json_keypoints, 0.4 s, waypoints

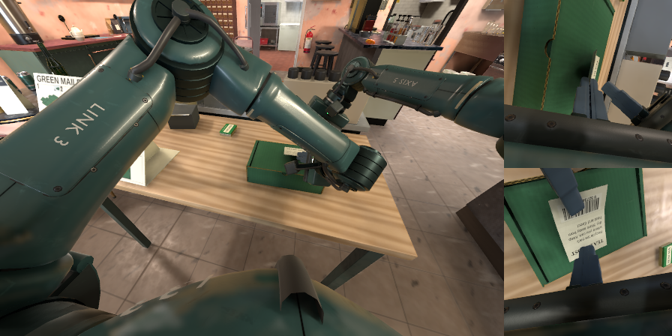R 576 -55 113, -9 44 -89, 8 90 43, 0. L 506 -49 105, 78 31 -55, 58 -1 82, 0. Base. Head 11 43. Camera 111 16 410, 72 14 -68, 20 -98 0
{"right": {"points": [587.5, -107.2, 220.3, 575.7, -63.7, 108.6, 577.3, -45.7, 117.3]}, "left": {"points": [412.9, -87.1, 170.8, 511.9, -49.5, 113.6, 500.3, -49.3, 97.2]}, "base": [0.0, 0.0, 0.000], "head": [0.200, 0.750]}

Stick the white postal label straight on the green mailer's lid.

{"right": {"points": [574.3, -86.6, 195.4, 562.4, -43.1, 83.7, 564.0, -24.8, 92.5]}, "left": {"points": [410.3, -86.6, 160.6, 509.3, -49.0, 103.3, 497.8, -48.8, 87.0]}, "base": [0.0, 0.1, 0.000]}
